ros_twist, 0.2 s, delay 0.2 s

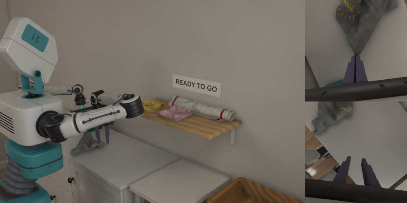R 365 -102 171, 14 14 -98, 67 -75 -1, 34. L 497 264 99, 3 -16 -99, -97 23 -7, 2. Base. Camera -529 -1360 839, 68 68 -29, 71 -71 -1

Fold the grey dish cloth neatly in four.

right_twist: {linear: {x: 0.018, y: 0.017, z: -0.011}, angular: {x: 0.10, y: -0.07, z: 0.30}}
right_gripper: {position: 0.034}
left_twist: {linear: {x: 0.002, y: -0.066, z: 0.157}, angular: {x: -0.07, y: -0.11, z: 0.04}}
left_gripper: {position: 0.003}
cmd_vel: {linear: {x: 0.000, y: 0.000}, angular: {z: 0.00}}
